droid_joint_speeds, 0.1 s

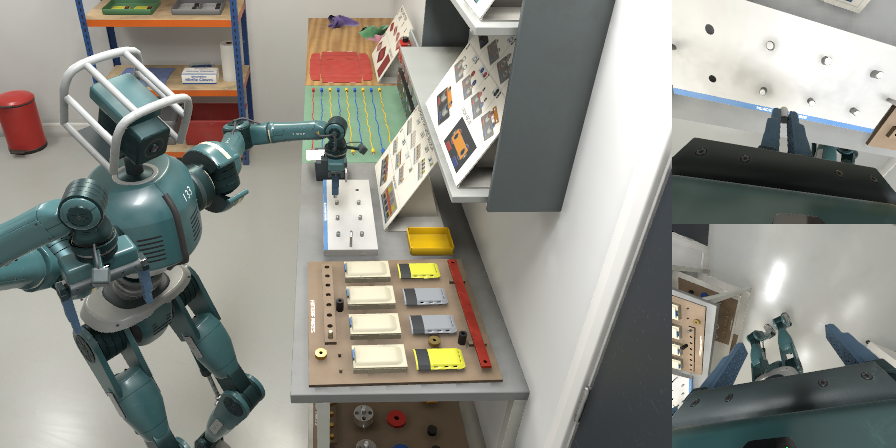R joints 150 58 -111 100 -53 115 -118, 349 -305 402, 0 1 -100, -30 -95 -1, 110. L joints 103 130 -94 102 -96 98 10, 126 633 107, 0 -1 -100, 61 -79 1, 11. Torso joints 393. Base. Camera 1092 -704 1094, -48 67 -56, 81 59 1

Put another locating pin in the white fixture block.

[-0.02, 0.03, -0.01, 0.06, -0.02, -0.04, 0.02, 0.00, 0.07, -0.05, -0.05, -0.83, -0.14, -0.09, -0.78, 1.00, 0.019, 0.000, 0.000, 0.00]
